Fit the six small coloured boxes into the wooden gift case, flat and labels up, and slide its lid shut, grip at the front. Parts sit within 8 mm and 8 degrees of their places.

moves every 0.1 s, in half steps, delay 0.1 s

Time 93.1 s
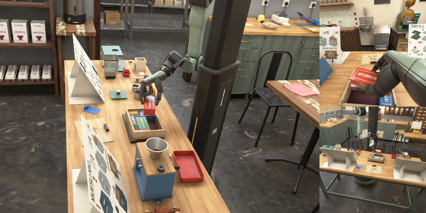C530 R509687576504580440400500493030t519522649i520589650m508554576r486552567e570673690

R523510475502480499500
R518514482502484499500
R514522484502486499500
R511530486503486501500
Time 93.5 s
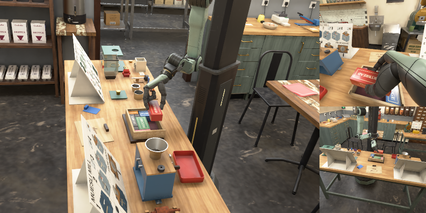C530 R514690571512581443402500479030t519522649i520589650m508554576r486552567e569673688

R507532492501490502500
R503528496500496500500
R500518500
R501508502
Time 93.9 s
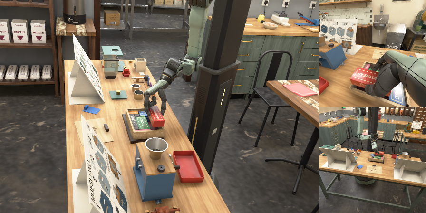C530 R515696569515582445404500473030t519522649i520589650m508554576r486552567e569673688

R501502502
hold
hold
R499504503
R500508504501502502500
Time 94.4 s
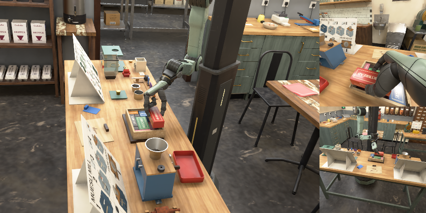C530 R516697569515582445404500473030t519522649i520589650m508554576r486552567e569673689

R500512504
R501516502
R502518499
R501516497
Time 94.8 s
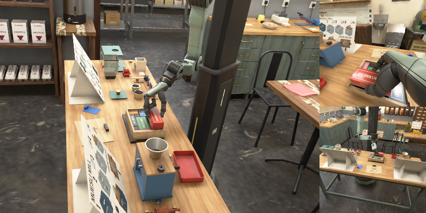C530 R515700570514582445403499474030t519522649i520589650m508554576r486552567e569673690

R499516498
R500518500
R501522502
R502524499t502516497i502484497
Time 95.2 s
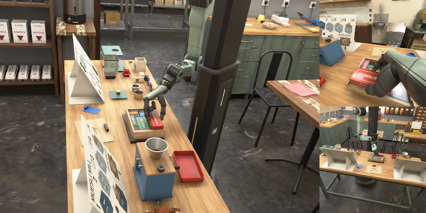C530 R516703569514582445403499474030t519522649i520589650m508554576r486552567e569673690

R500516500t501505499i501495499
R500506500t500499500i500501500
hold
Ri500501500
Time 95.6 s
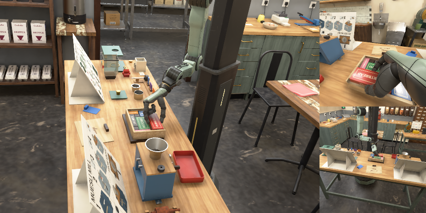C530 R516707569514582445403499474032t519521648i520590650m508554576r486552567e570673691

Rt500499500i500501500
Rt500497500i500503500
Rt500495500i499506500m500499504r500498503
Rt500495500i499507500m500498508r500497507
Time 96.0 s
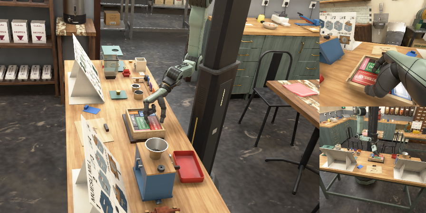C530 R516707569514582445403499474034t519520649i520591650m508554576r486552567e570673691

Rt500498500i499506500m500498509r500497508
R498494501i499505500m500499508r500498508
R496474506t500501500m500500506r500499506
R496460511i500499500
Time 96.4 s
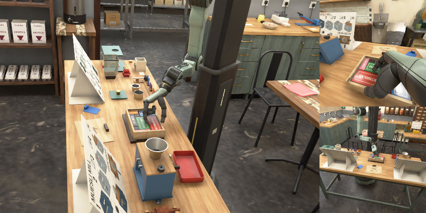C530 R516707570514582445403499474040t519516649i519597650m508552585r487549576e570673691

R496462515m500501502
R497472513i500497500
R497486508m500500501
Ri500499500
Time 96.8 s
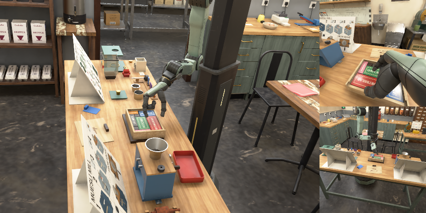C530 R515699572514582445403499474039t519516649i519597650m508553589r487548579e571673692

R500500500
hold
Ri501501500
Rt500495501i502507501m500501509
Rt500485502i505517502m499510533
Rt501480501i506521501m499541554
